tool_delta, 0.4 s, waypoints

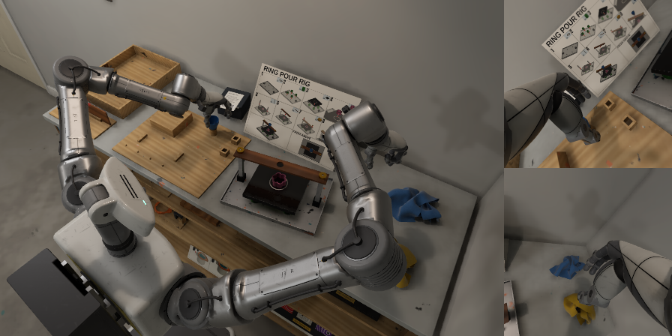R 361 806 693, 0 100 1, 96 0 28, 46, tips 14 20 134, 25 82 136, 7 82 135, -11 44 71. L -137 990 1068, 0 100 -1, -75 0 -66, 73, tips 11 -7 134, 25 -95 136, 7 -95 135, -11 -43 71. Base. Camera 2002, 0 77 64, 100 0 0

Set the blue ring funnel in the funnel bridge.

R493507494500499499500t500500500i500500500m500499500r500499500 L429483524501500499501t500500500i500500500m500500500r500500500 B500500500
